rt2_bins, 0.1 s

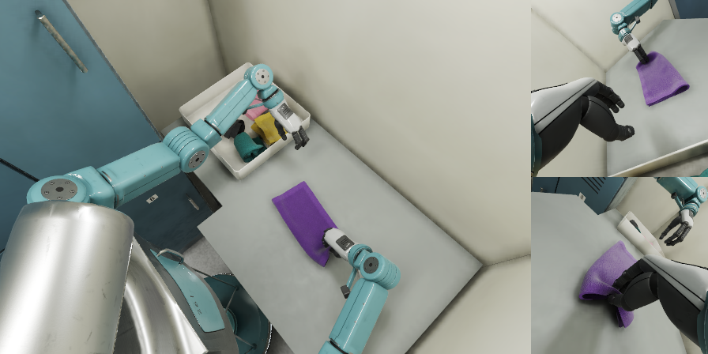R 487 -112 829, 1 12 -99, 12 98 12, 4, tips 16 35 125, 22 53 126, 4 55 125. L 603 190 937, 2 -13 -99, -15 98 -13, 40, tips 15 -19 125, 21 -75 125, 4 -74 125. Base. Camera 258 -181 1744, 23 37 -90, 76 -64 -7

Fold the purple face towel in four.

0 128 132 135 127 128 128 255 128 128 128 128 128 128 128 128 128 128 128 128 128 128 128 148 128 128 128 128 128 128 128 128 128 128 128 128
